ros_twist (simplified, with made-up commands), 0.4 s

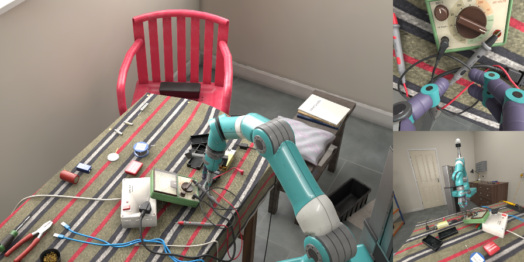R 255 -460 99, 17 -7 -98, -25 -97 2, 20, tips 0 -17 122, 10 17 123, -10 16 123. Camera 571 795 1430, -17 -74 -65, -97 23 -1

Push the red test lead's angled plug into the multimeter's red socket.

twist: {linear: {x: -0.103, y: -0.066, z: 0.005}, angular: {x: -0.20, y: 0.21, z: 1.63}}
gripper: {position: 0.020}
thumb: {thumb_x: 0.000, thumb_y: 0.000, thumb_z: 0.000}
index: {index_x: 0.000, index_y: 0.000, index_z: 0.000}
middle: {middle_x: 0.000, middle_y: 0.000, middle_z: 0.000}
